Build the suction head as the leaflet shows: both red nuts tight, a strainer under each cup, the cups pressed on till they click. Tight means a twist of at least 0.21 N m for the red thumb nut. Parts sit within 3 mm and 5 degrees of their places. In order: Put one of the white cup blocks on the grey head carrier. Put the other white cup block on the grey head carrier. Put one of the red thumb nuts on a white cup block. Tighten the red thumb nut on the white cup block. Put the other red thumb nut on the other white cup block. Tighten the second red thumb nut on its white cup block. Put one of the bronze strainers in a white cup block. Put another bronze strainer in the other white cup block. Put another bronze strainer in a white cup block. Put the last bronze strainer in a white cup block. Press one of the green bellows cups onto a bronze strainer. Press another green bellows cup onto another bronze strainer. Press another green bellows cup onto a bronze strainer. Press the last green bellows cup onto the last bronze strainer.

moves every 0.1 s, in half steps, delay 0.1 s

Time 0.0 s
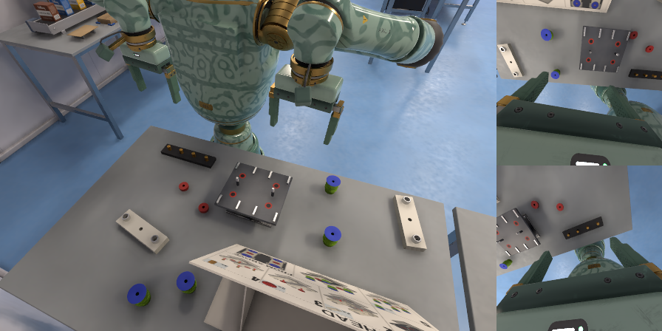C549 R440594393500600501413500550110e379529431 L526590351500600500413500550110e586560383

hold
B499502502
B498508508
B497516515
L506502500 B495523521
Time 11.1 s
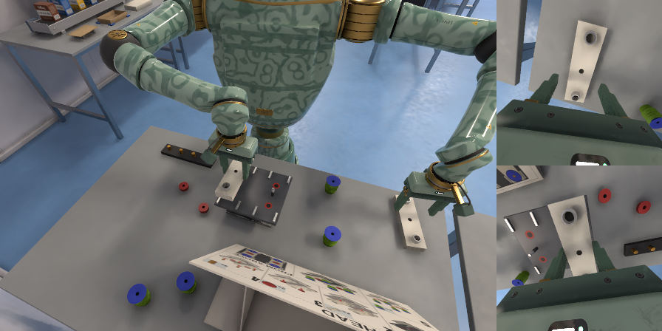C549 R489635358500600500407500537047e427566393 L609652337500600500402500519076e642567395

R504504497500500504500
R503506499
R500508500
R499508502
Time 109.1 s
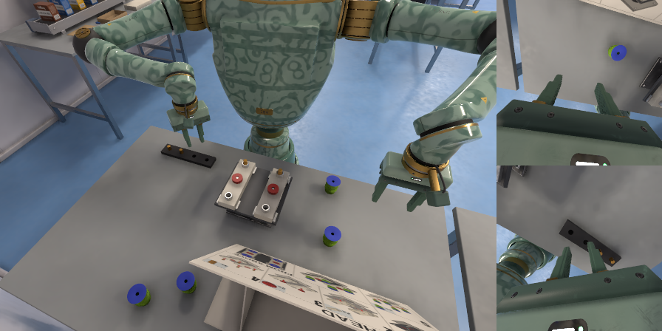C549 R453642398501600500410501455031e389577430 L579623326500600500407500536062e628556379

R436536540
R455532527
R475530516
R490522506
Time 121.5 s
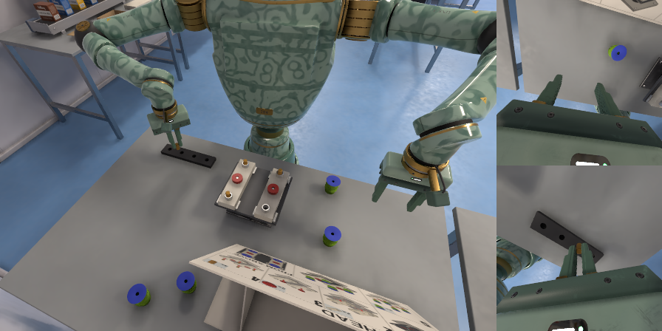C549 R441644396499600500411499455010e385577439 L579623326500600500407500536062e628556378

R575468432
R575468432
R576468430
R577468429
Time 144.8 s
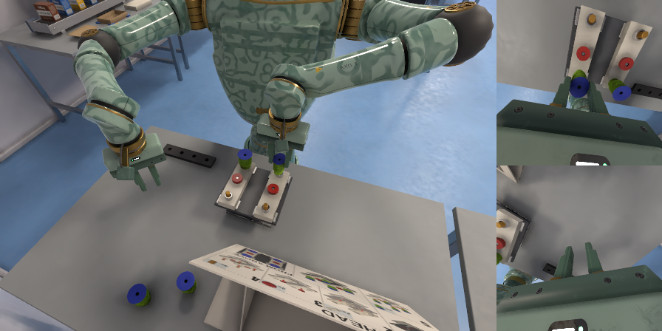C549 R439623341500600500411500455023e407569406 L518623357500600500407500536031e587547361

hold
L500500500
hold
hold
L508500514
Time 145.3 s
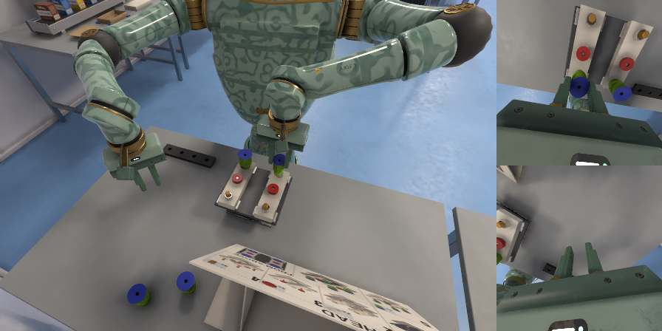C549 R439623341500600500411500455023e407569406 L518623357499600500407500536031e587547361

L513502526
L508510518
L502520508
L499528502
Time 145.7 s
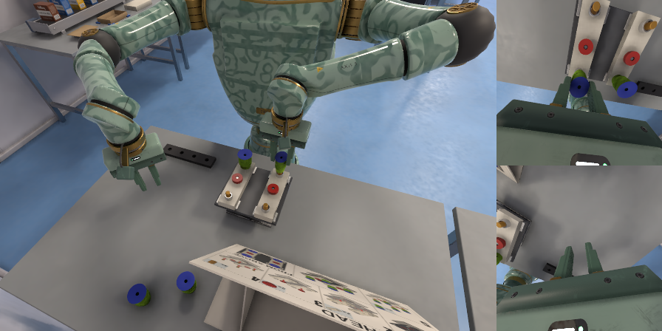C549 R439623341500600500411500455023e407569406 L519624361499600499407500536031e589547361

L500528500
L502516501
hold
hold
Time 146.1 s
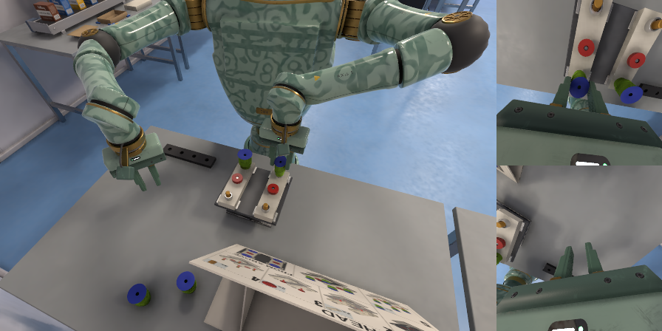C549 R439623341500600500411500455023e407569406 L519629361499600499407500536031e588550360

L502506501
L502506501500500500503
L502502501
L502498501
L499494502500500500497
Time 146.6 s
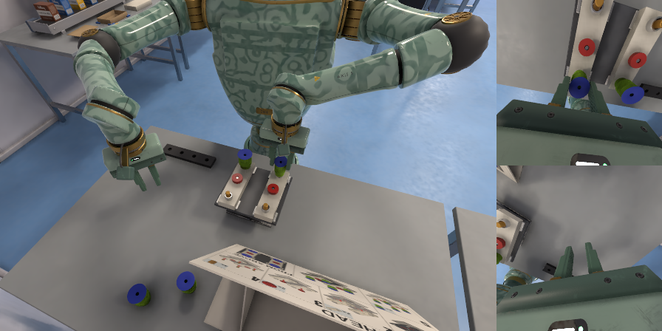C549 R439623341500600500411500455023e407569406 L520629361500600499407500536034e588550360

L499496502
L500498500500500500508
hold
L500498500500500500490
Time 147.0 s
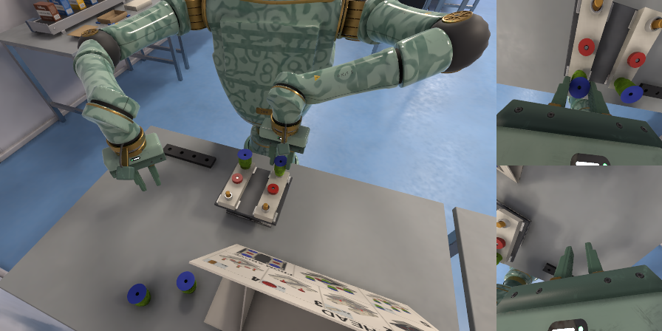C549 R439623341500600500411500455023e407569406 L519629361500600499407500536033e588550360

L501498503500500500509
hold
L500500500
hold
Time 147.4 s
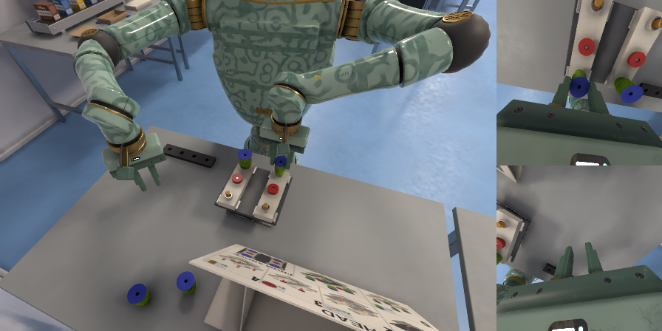C549 R439623341500600500411500455023e407569406 L519629361500600500407500536033e588550360

hold
hold
L501488503500500500495
L502478501
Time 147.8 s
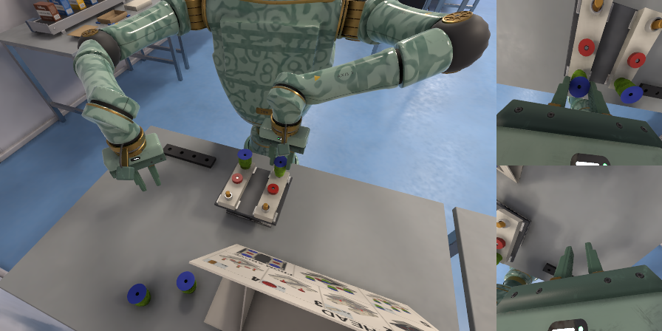C549 R439623341500600500411500455023e407569406 L519628361500600500407500536034e588550360

L500474500
L498476499
L493484487
L489494478
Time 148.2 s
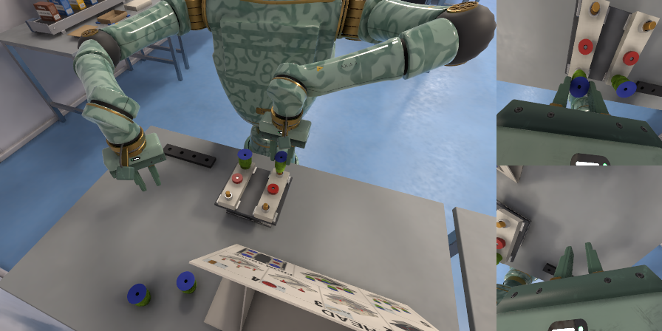C549 R439623341500600500411500455023e407569406 L519623360499600500407500536031e589547361

L493500484
hold
hold
L501498503
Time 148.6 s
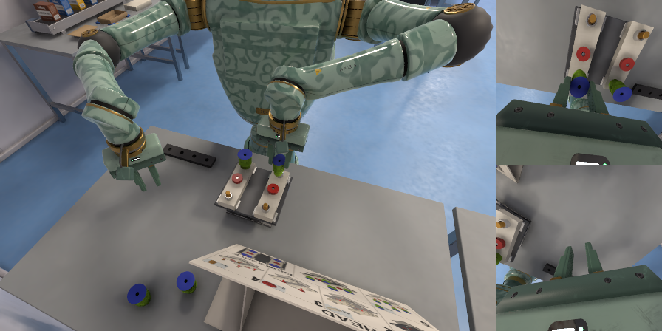C549 R439623341500600500411500455023e407569406 L518623357500600500407500536031e587547361

hold
hold
L506500515
L512502527
L509510521
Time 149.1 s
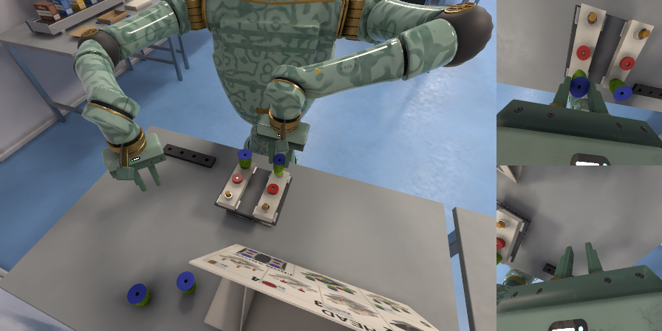C549 R439623340500600500411500455023e407569406 L518623359499600500407500536031e588547361

L502522508
L502530501
L500528500
L501516503
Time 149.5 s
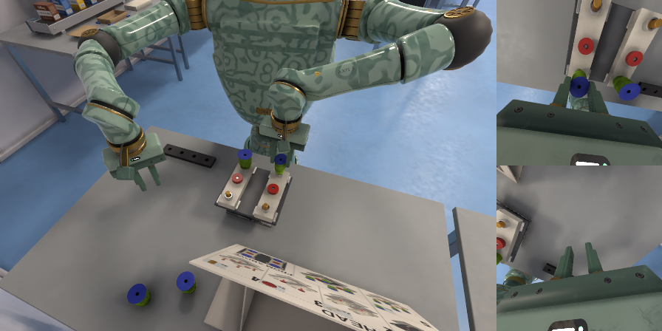C549 R439623341500600500411500455023e407569406 L519628361500600500407500536031e588549360

L501510503
hold
hold
L502504501500500500503
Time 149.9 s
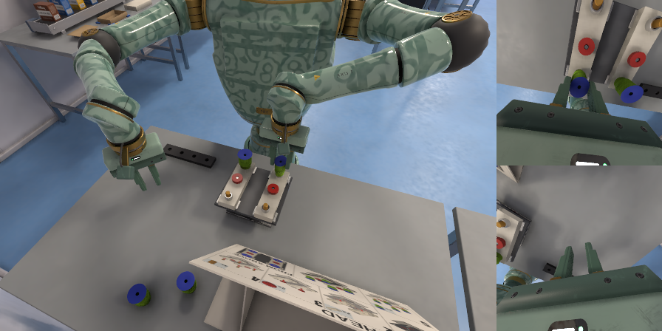C549 R439623341500600500411500455023e407569406 L519629361499600499407500536031e588550360

L502498501
hold
L500496500500500500497
hold
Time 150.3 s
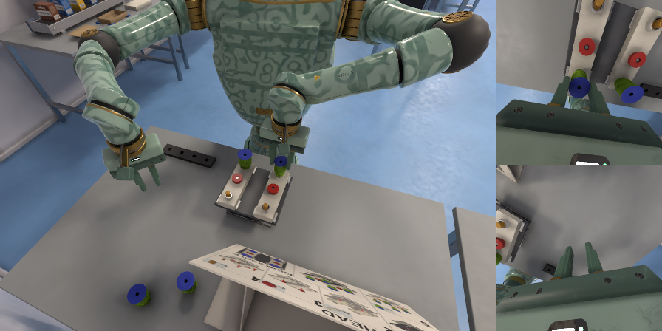C549 R439623340500600500411500455023e407569406 L519629361499600499407500536034e588550360

L499498502500500500508
hold
L500498500500500500490
hold
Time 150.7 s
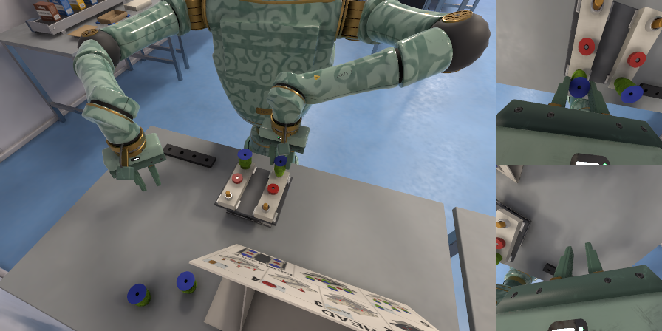C549 R439623341500600500411500455023e407569406 L519629361500600500407500536033e588550360

hold
L502498501500500500504
hold
L499500502
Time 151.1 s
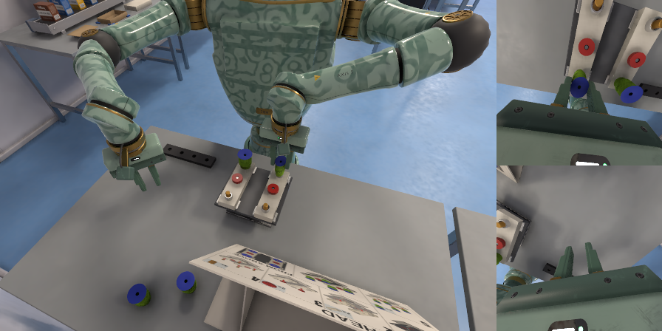C549 R439623341500600500411500455023e407569406 L519629361500600500407500536033e588550360

L499500502
hold
L502498501500500500494
L502490501
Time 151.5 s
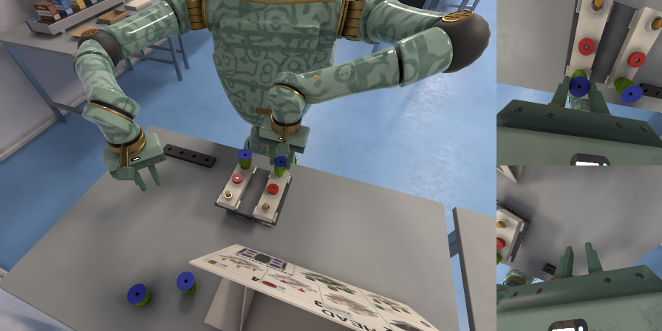C549 R439623341500600500411500455023e407569406 L519629361500600500407500536034e588550360

L500480500
L499474502
L500474500
L493484487
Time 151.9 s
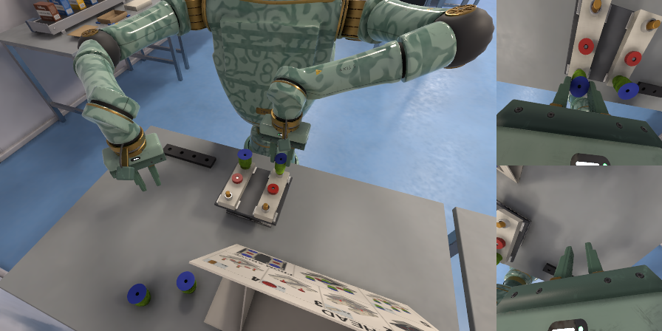C549 R439623341500600500411500455023e407569406 L519625361499600500407500536031e588547361

L489494475
L492500482
hold
hold
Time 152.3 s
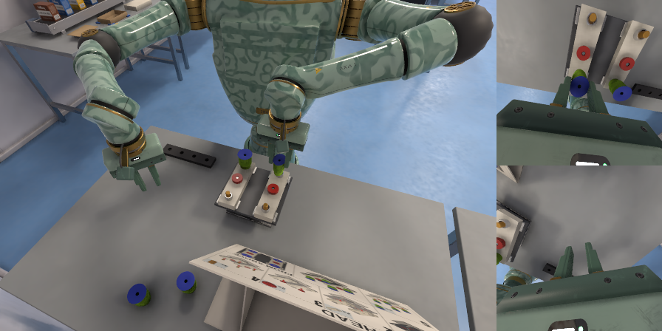C549 R439623340500600500411500455023e407569406 L518623357500600500407500536030e587547361

hold
hold
hold
L507500516
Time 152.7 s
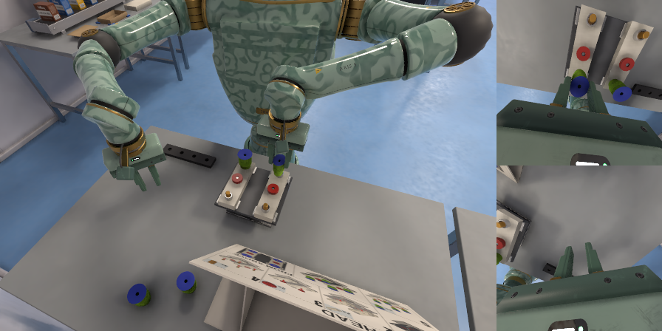C549 R439623341500600500411500455023e407569406 L518623357500600500407500536030e587547361

L514502528
L511510522
L502522508
L499530502
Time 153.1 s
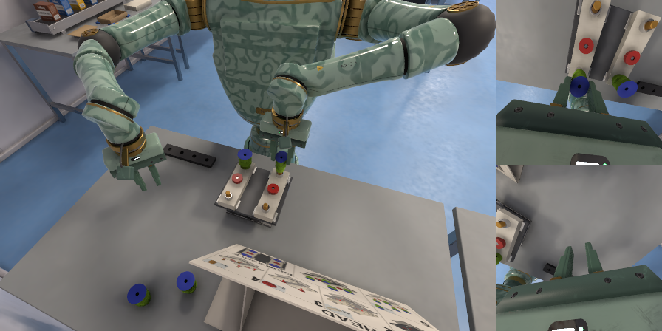C549 R439623341500600500411500455023e407569406 L520624361499600499407500536030e589547361

L500530500
L501520503
hold
hold
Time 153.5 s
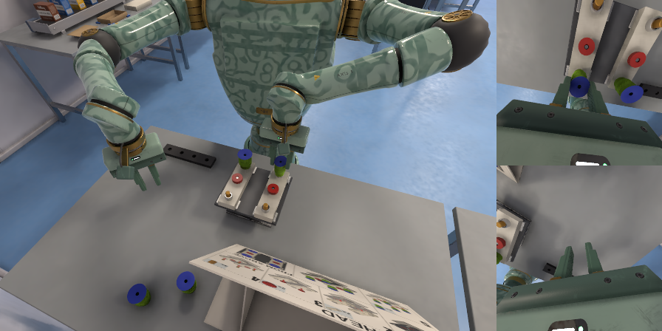C549 R439623341500600500411500455023e407569406 L519629361499600499406500535032e588550360

hold
L502492501
L500472500
L500464500
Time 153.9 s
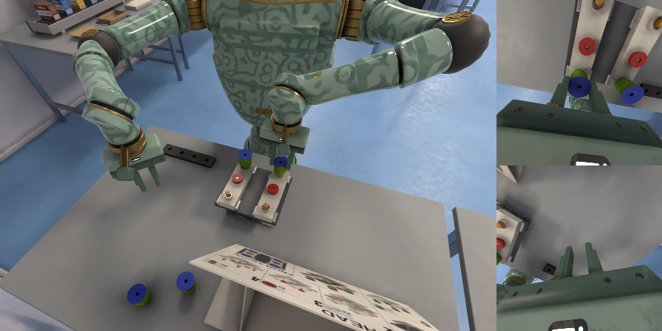C549 R439623340500600500411500455023e407569406 L520629361500600500406500535036e588550360

L500470500
L494482485
L489494475
L491498483
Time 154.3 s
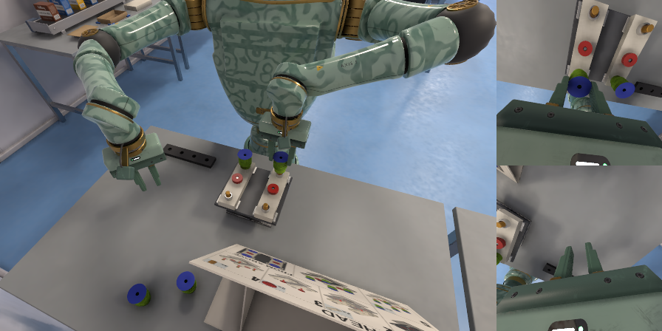C549 R439623341500600500411500455023e407569406 L519623359500600500407500536038e588546361

hold
L500498500
hold
hold
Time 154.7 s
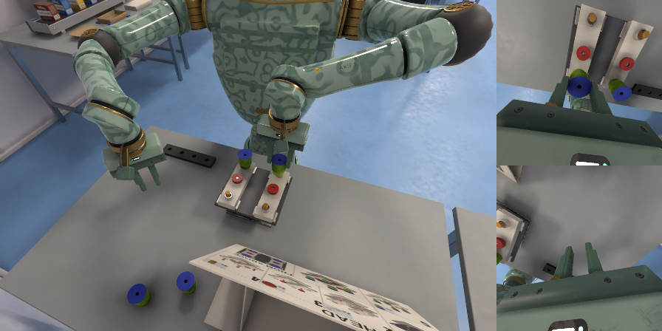C549 R439623341500600500411500455023e407569406 L518623358500600500407500536039e587547361

L507502516
L512504527
L509512521
L504522509
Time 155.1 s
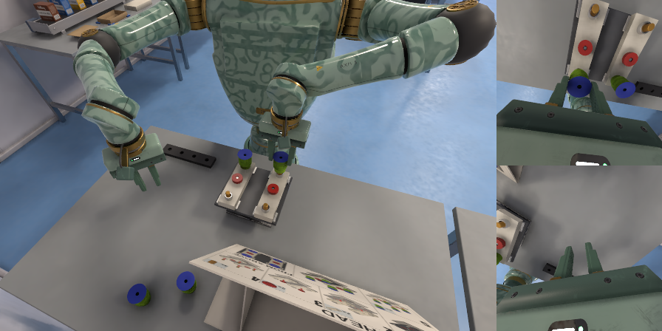C549 R439623341500600500411500455023e407569406 L519624361499600499407500536039e588546361

L501530503
L500530500
L499520502
hold
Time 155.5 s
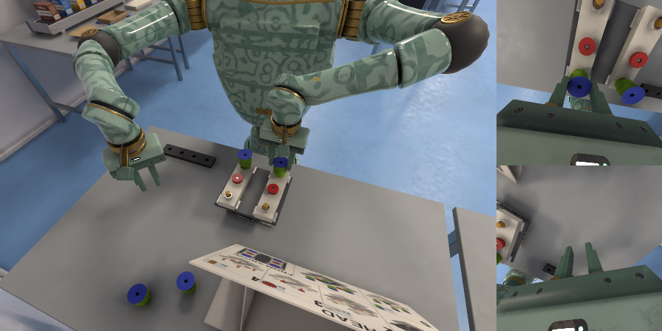C549 R439623341500600500411500455023e407569406 L519630361500600500407500535039e588550360

hold
L502498501
hold
L500504500
L500510500
